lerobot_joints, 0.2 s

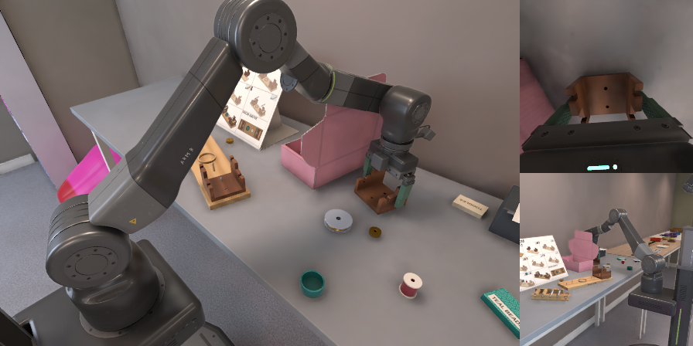R joints 16 56 54 0 70 6, 665 -246 35, 0 0 -100, -38 -93 0, 110. Torso joints 387. Base. Camera 54 -440 514, 55 59 -59, 72 -70 -3
{"j1.pos": 16.4, "j2.pos": 55.8, "j3.pos": 54.4, "j4.pos": 0.0, "j5.pos": 69.6, "j6.pos": 5.8, "grip.pos": 100, "t1.pos": 387.2, "forward.pos": 0.0, "left.pos": 0.0, "turn_left.pos": 0.0}

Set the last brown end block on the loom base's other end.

{"j1.pos": 16.4, "j2.pos": 55.8, "j3.pos": 54.5, "j4.pos": 0.0, "j5.pos": 69.5, "j6.pos": 5.8, "grip.pos": 100, "t1.pos": 387.1, "forward.pos": 0.0, "left.pos": 0.0, "turn_left.pos": 0.0}
